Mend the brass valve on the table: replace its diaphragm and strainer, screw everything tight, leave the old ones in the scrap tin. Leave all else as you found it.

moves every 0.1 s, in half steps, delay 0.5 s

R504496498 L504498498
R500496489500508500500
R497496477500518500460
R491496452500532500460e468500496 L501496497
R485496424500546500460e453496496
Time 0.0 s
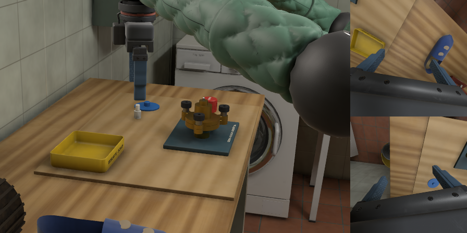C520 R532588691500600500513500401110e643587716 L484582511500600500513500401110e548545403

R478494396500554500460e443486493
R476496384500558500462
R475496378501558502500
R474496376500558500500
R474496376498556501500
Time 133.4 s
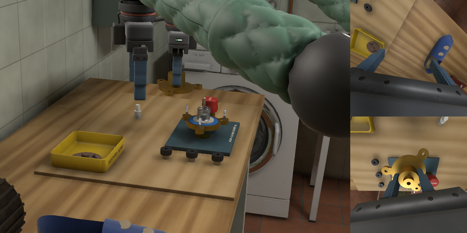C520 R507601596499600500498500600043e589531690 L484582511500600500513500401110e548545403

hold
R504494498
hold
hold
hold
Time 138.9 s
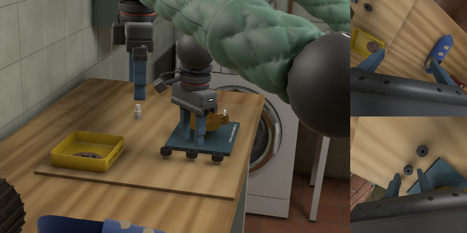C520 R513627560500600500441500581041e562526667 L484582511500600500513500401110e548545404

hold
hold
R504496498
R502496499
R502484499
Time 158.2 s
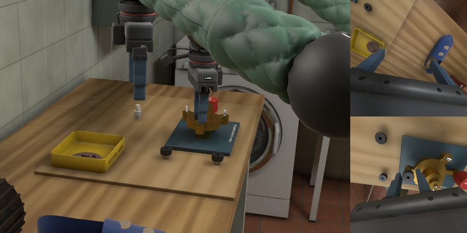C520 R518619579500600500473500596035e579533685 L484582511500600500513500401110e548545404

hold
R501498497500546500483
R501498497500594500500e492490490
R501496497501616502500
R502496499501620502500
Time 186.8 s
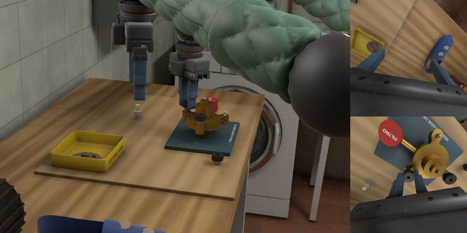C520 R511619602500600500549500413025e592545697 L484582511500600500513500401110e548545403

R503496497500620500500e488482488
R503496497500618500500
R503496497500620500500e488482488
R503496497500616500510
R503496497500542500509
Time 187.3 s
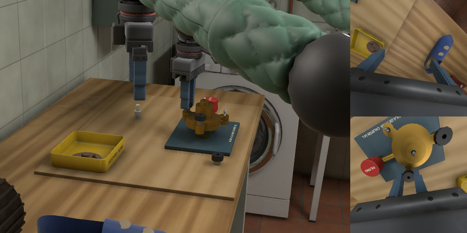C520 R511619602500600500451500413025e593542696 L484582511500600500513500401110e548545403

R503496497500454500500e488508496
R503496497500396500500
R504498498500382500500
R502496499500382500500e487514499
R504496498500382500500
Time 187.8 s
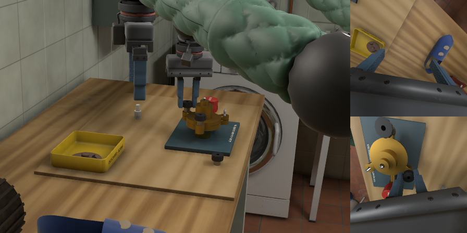C520 R511619602500600500400500494025e593537695 L484582511500600500513500401110e548545403

R502498499502380499500e484516498
R504498498502384499500
R502498499500384500500
R502496499500386500500e488510498
R504496498500388500500
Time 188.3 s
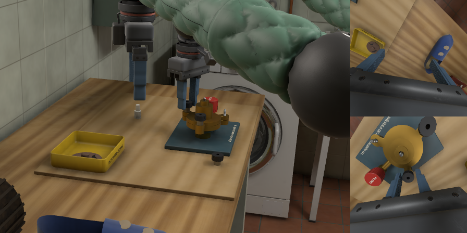C520 R511619601500600500443500418034e593540696 L484582511500600500513500401110e548545404

R504496498500388500500
R504496498500388500500e488510496
R502496499500388500500
R502498499500388500500
R501496497500386500500e487504495
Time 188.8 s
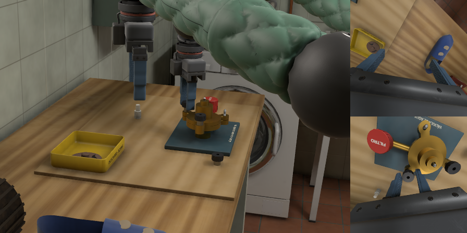C520 R511619602500600500541500409034e592544697 L484582511500600500513500401110e548545404

R503496497500386500500
R504496498500388500500e488510496
R504496498501388502500
R502498499500388500500e488510496
R502496499500388500500
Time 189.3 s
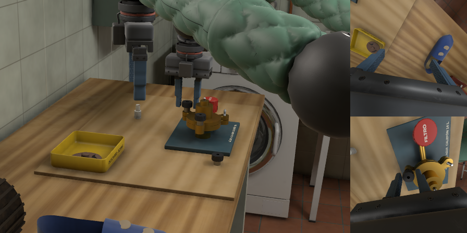C520 R511619602500600500599500486034e592547698 L484582511500600500513500401110e548545404

R502496499500386500500
R503496497500386500500e488506496
R503498497500386500500
R502498499500386500500
R502496499500388500500e490506498
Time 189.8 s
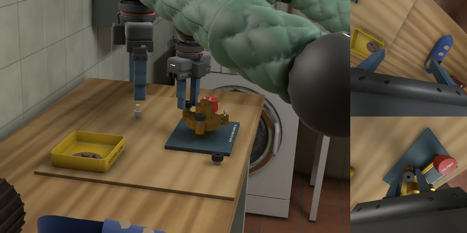C520 R511619602500600500565500576034e592549698 L484582511500600500513500401110e548545404

R504496498500418500500
R504498498500462500500
hold
hold
R501496497500544500484
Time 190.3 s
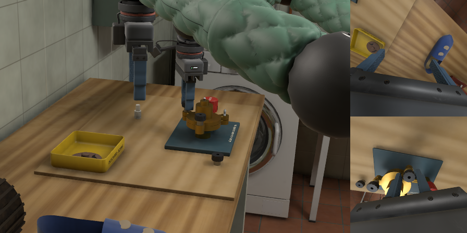C520 R511619602500600500471500596034e591551698 L484582511500600500513500401110e548545404

R501496497500588500500e491492495
R504496498501610502500
R505496496501616502500e491494495
R505496496500616500500
R505496496500614500500
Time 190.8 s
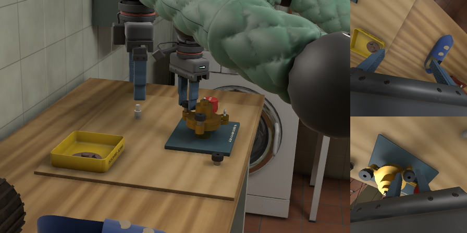C520 R511619602500600500449500586034e591552699 L484582511500600500513500401110e548545404

R505496496500614500490e491490493
R505496496500616500500
R505496496500614500500
R504496494500614500500e487490490
R504496494500612500500
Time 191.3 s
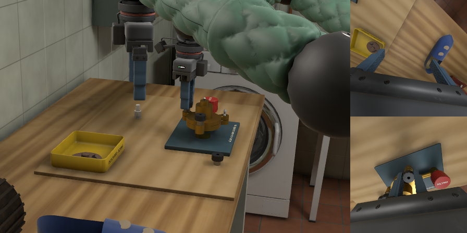C520 R511619602500600500542500591025e591550698 L484582511500600500513500401110e548545403

R504496494500614500500
R504496494500616500500e490488491
R504496494500614500500
R502496495500614500500
R502496495500614500500e491488493
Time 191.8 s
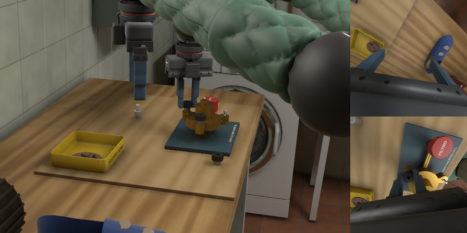C520 R511619602500600500599500513024e592548698 L484582511500600500513500401110e548545403

R502496495501612502500
R502496495501614502500
R502496495500616500500e489486489
R502496495500612500500
R500496496501616502500e490488491
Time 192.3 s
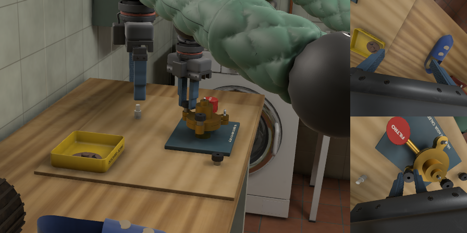C520 R511619602500600500571500429024e592545697 L484582511500600500513500401110e548545403

R501496497501618502500
R501496497500622500500
R501496497500620500500e488480486
R503496497500618500500
R503496497500610500510e488484488
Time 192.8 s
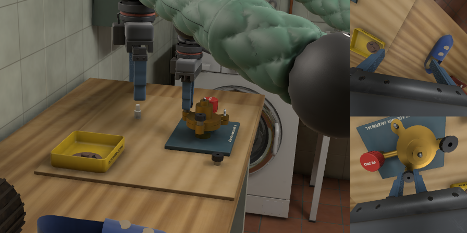C520 R511619602500600500469500405024e592542696 L484582511500600500513500401110e548545403

R503496497500536500500
R503496497500448500500
R504496498500392500500e486514497
R504498498502382499500
R502498499500382500500e487518501
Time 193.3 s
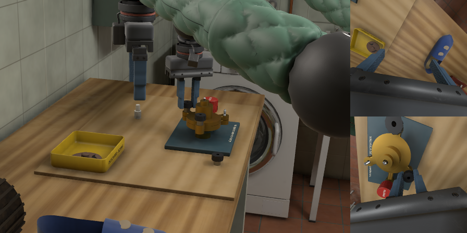C520 R511620602500600500402500480024e593538695 L484582511500600500513500401110e548545403

R502496499500382500500
R503496501500382500500
R504496498500386500500e485510495
R503496497500384500500
R501496497500386500500e486512497
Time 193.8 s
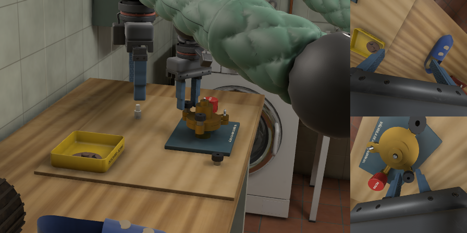C520 R511620601500600500429500430034e592540696 L484582511500600500513500401110e548545403

R502496499500388500500
R504498498500388500500
R504496498500386500500e488510496
R504496498500388500500
R502498499500386500500
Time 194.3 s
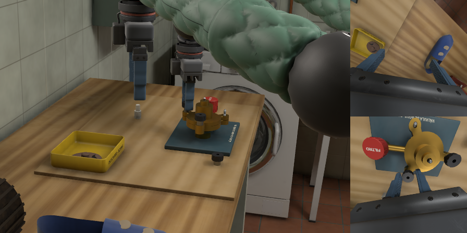C520 R511619601500600500523500403034e592543697 L484582511500600500513500401110e548545403

R501496497501386502500e488508496
R503496497501384502500
R504498498500388500500
R502496499500388500500e487506495
R502496499500388500500
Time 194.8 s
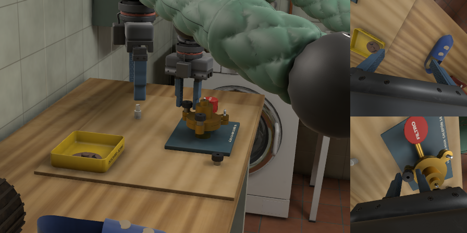C520 R511619602500600500594500467034e592547698 L484582511500600500513500401110e548545404

R502496499500386500500e488508496
R504496498500384500500
R504498498500386500500e487508495
R502496499500386500500
R502496499500388500500
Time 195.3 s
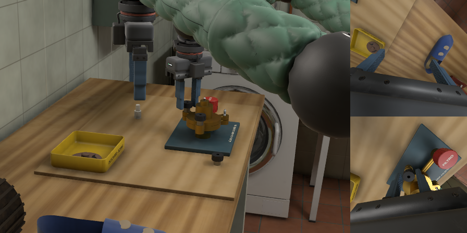C520 R511619601500600500578500562034e592549698 L484582511500600500513500401110e548545404

R504496498500392500483e490506498
R503498497500458500500
R502498499500546500500
R501496497501598502500e491492493
R503496497501614502500
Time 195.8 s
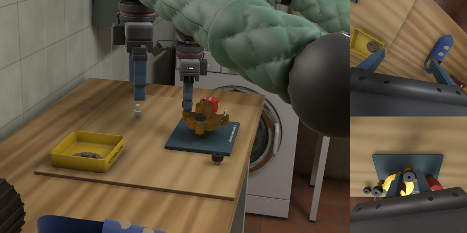C520 R511619602500600500499500600034e591551699 L484582511500600500513500401110e548545404

R503496497500614500500
R503494497500616500500e491492495
R503494497501614502490
R503494497501616502500
R503496497500616500500e490488491
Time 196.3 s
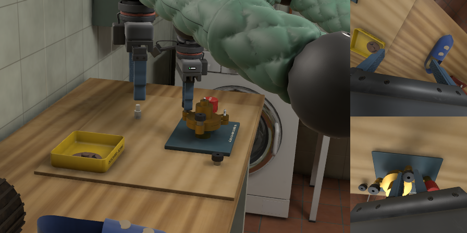C520 R511620602500600500499500600025e591551698 L484582511500600500513500401110e548545404

R503496497500614500500
R503496497500614500500e491492495
R503496497500616500500
R503494497500616500500e491490493
R503494497501614502500
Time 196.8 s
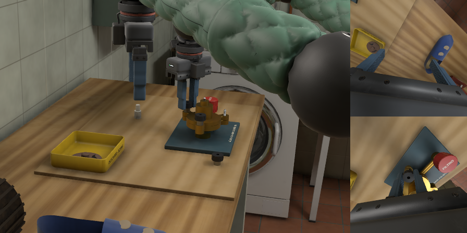C520 R511620602500600500584500554025e592549698 L484582511500600500513500401110e548545403

R503494497501614502500
R503496497500614500500e490488491
R503496497500614500500
R503496497500616500500e490488491
R503496497500614500500
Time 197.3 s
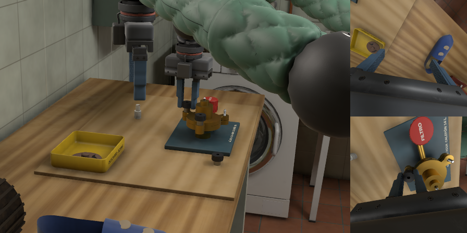C520 R511620602500600500591500458025e592547698 L484582511500600500513500401110e548545403

R503494497500616500500e489486489
R503494497500614500500
R503496497500618500500e489484489
R503496497500622500500
R503496497500622500500e488484488
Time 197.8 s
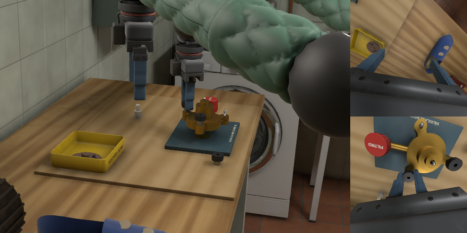C520 R511620602500600500512500401025e592544697 L484582511500600500513500401110e548545403

R503496497500620500500
R503496497500616500500e491482489
R503496497500586500500
R503496497500542500500
hold
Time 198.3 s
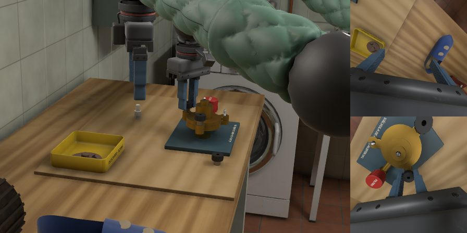C520 R511620602500600500421500439025e593540696 L484582511500600500513500401110e548545403

hold
R502496499
hold
hold
hold
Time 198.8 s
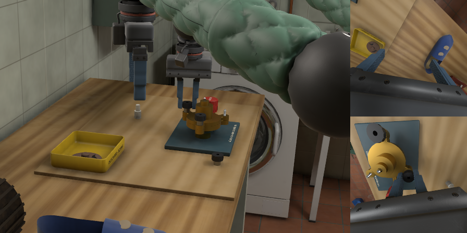C520 R511620602500600500400500504025e593537695 L484582511500600500513500401110e548545403

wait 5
R502496499500500500515
R503496497
R503494497
hold
hold
hold
R504492498
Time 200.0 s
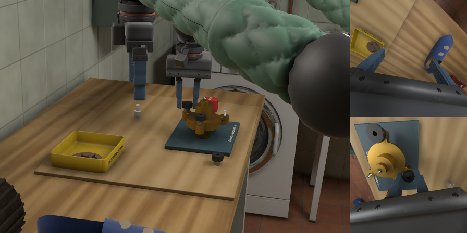C520 R511620602500600500400500504039e593537695 L484582511500600500513500401110e548545404

R504478498
R504460498500496500500
R503438497500486500500
R506432489500464500500
R511444474502428499500e483484485
R518468456502400499500e467490479
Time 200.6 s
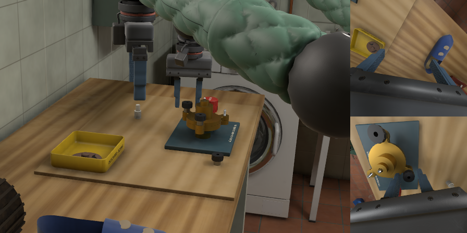C520 R511619602500600500400500504040e593537695 L484582511500600500513500401110e548545404

R523486436500388500500e458486472
R531494418500384500500e450478462
R536500405500382500500e440474454
R538508400500382500500e433478448
R539528395499380498500e421484442
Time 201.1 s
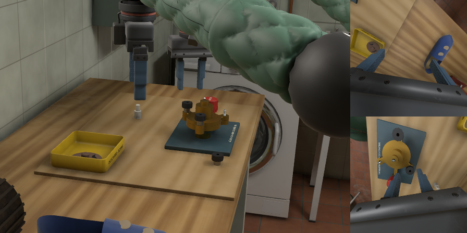C520 R513606598500600500405500468040e594533694 L484582511500600500513500401110e548545403

R538550399499380498500e416496440
R534566410497384499500e417508441
R529570425498384501500e423518445
R523562445500382500500
R516548465500390500500e457500459
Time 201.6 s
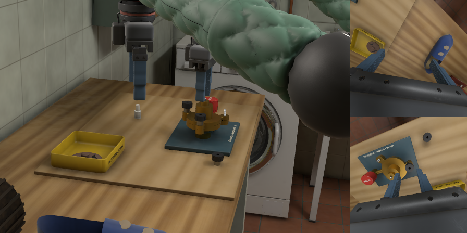C520 R519606579500600501468501405040e583528685 L484582511500600500513500401110e548545404

R510532483498412501500e475496471
R506514493498444501500e486502486
R502504499500472500500e488512496
hold
hold
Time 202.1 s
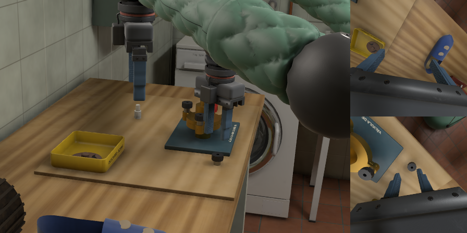C520 R527623557500600501574500433040e565528672 L484582511500600500513500401110e548545404

hold
R504522498
R504544500
R504546500
R502528499500500500460
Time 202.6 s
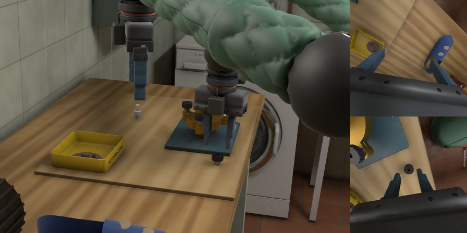C520 R528627556500600500593500463040e563528669 L484582511500600500513500401110e548545404

hold
R504502498
hold
R502494499500496500500
R502480499500478500500e497510503
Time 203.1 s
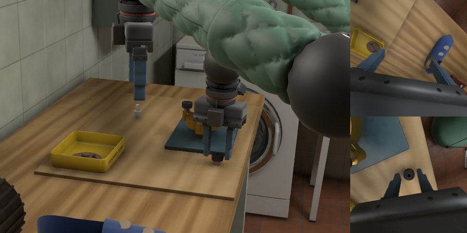C520 R528634556500600500593500463040e560530668 L484582511500600500513500401110e548545404

R503462503500452500500e506508510
R506444515500426500500e522508526
R507430527500408500500e533512538
R510422544500400500500e547516550
R513424557500398500500e558524560
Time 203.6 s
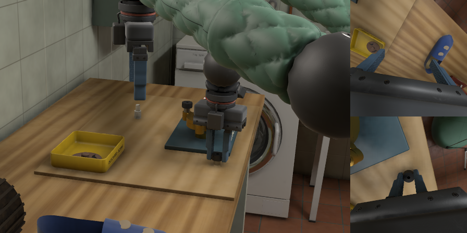C520 R528635556500600500594500465025e560530668 L484582511500600500513500401110e548545404

R516432569500398500500e564534564
R517450577500398500500e565548566
R516468580502400499500e561556563
R516484580503400501500e558564556
R515492578501398502500
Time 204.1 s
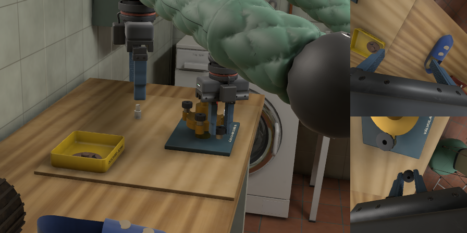C520 R529620563500600500593500536025e569532677 L484582511500600500513500401110e548545404

R517496571500398500500
R513500557502396499500
R510502544502394499500e530542524
R506508526502410499500
R505512513500432500500
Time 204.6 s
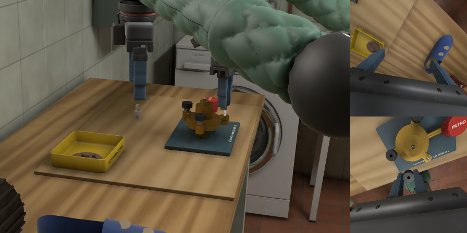C520 R533611584500600500530500596025e587545695 L484582511500600500513500401110e548545404

R503508503500460500500
hold
hold
hold
R501512497501496502500
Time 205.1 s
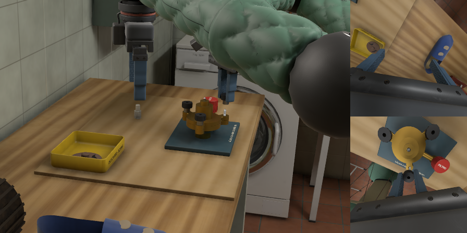C520 R535612596500600500448500585025e599557704 L484582511500600500513500401110e548545403

R501526497501490502500
R502528499
R502518499
hold
R503500497
R503498497
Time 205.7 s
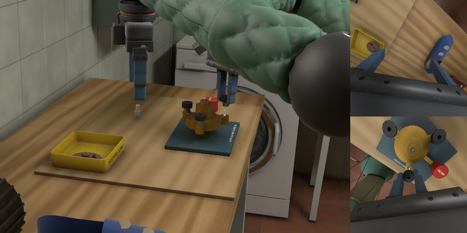C520 R535614596500600500438500578025e600558704 L484582511500600500513500401110e548545404

hold
R502496499
hold
hold
hold
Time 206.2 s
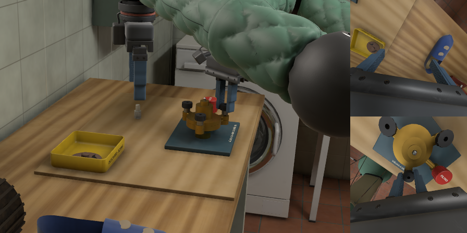C520 R535619596500600500435500576025e600559704 L484582511500600500513500401110e548545404

R503498497500544500500
R503498497500590500500
R503498497500612500500e492496497
R503498497500616500500
R503498497500616500500
R503498497500616500500e492496497
R503498497500614500500
R503498497500618500500
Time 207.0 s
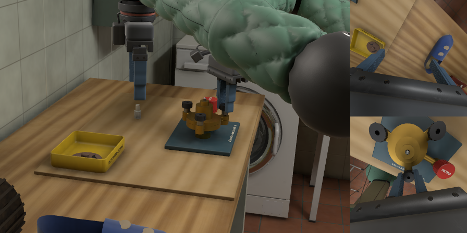C520 R535619596500600500460500592025e600559704 L484582511500600500513500401110e548545404

R503496497500614500500e494494496
R503496497500614500500
R503496497501616502500
R502496495501616502500e493494499
R502496495500618500500
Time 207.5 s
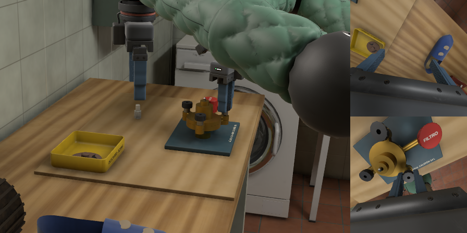C520 R535619597500600500557500582025e600558704 L484582511500600500513500401110e548545403

R502496495498616501500
R502496495498616501500e493494494
R502496495500616500500
R503496497500616500500e495496498
R502496495501616502500
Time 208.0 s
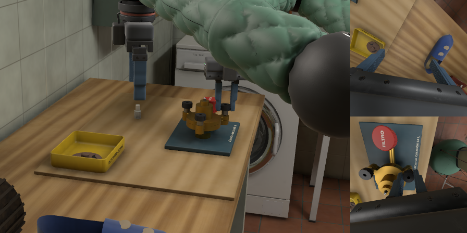C520 R535619597500600500600500495025e600557704 L484582511500600500513500401110e548545404

R502496495501618502500e492496497
R502496495501616502500
R503496497500616500500
R503496497501616502500e494492496
R503496497501614502500
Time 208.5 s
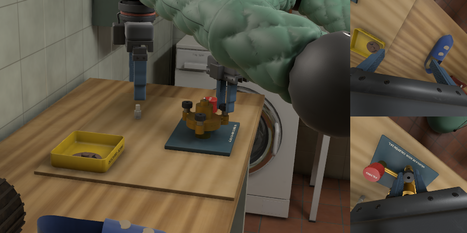C520 R535619597500600500548500412025e600555704 L484582511500600500513500401110e548545403

R503496497500614500500
R503496497500612500500e491492495
R503496497500614500510
R503496497500558500500
R503496497500470500500
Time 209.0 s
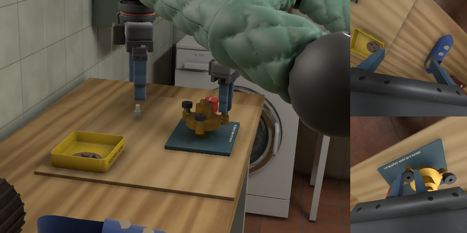C520 R535619596500600500449500414025e600554703 L484582511500600500513500401110e548545403

R502496499500408500500e494506500
R502496499500388500500
R502498499500384500500
R501496497500386500500e490504498
R503496497500384500500
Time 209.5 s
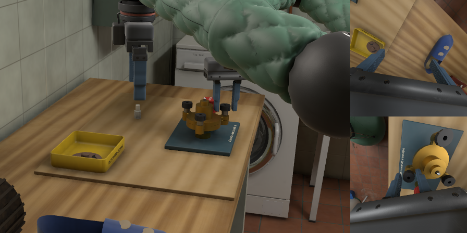C520 R535619596500600500401500484035e600553703 L484582511500600500513500401110e548545403

R504498498500386500500
R502496499500384500500e490504498
R502496499500384500500
R502498499500384500500
R504498498500386500500e492504497
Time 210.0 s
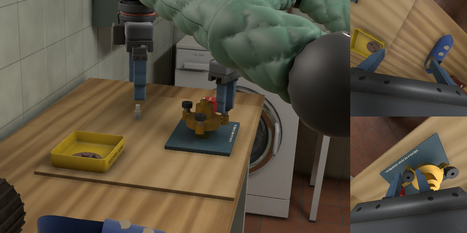C520 R535619596500600500452500412035e600554703 L484582511500600500513500401110e548545404

R504496498500384500500
R504496498500384500500
R501496497501386502500e490502496
R501496497501386502500
R504498498500386500500
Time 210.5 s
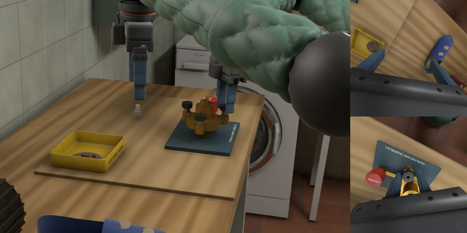C520 R535619596500600500550500413035e600556704 L484582511500600500513500401110e548545404

R504496498500386500500e492500497
R502496499500386500500
R502496499500384500500e490506496
R501498497500384500500
R503498497500384500500
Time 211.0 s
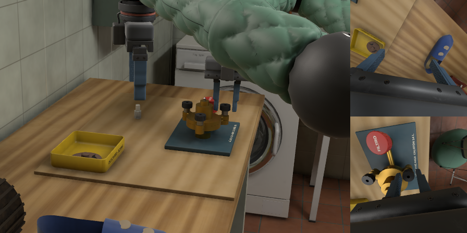C520 R535619596500600500600500498035e600557704 L484582511500600500513500401110e548545404

R504496498501384502500e492502497
R504496498501386502500
R502496499500386500500e490506496
R502496499500384500500
R502498499500412500483
